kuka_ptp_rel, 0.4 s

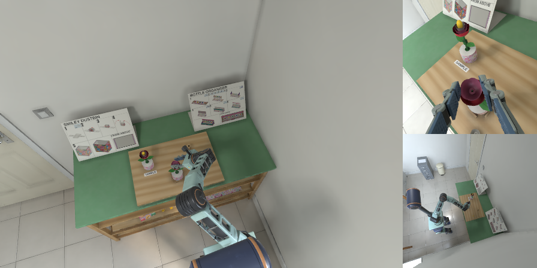R joints -49 43 -60 113 98 64 63, 588 178 228, 40 56 -73, 81 -59 0, 39. Torso joints 441. Camera -36 221 1522, 51 -16 -85, -30 -95 0

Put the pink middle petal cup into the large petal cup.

PTP_REL {A1 0.37, A2 2.03, A3 0.53, A4 0.44, A5 2.38, A6 0.64, A7 -1.82}
GRIP(38.7)
